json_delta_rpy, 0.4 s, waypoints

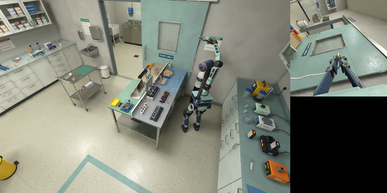R 656 -1 1702, 89 46 0, 0 1 100, 10. Base. Camera -1428 1061 2427, 72 -5 -69, -8 -100 -2

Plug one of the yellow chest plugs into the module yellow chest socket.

{"arm": {"grip": 0.00}, "base": {"forward": 3.5, "left": -3.5, "turn_left": 1.0}}
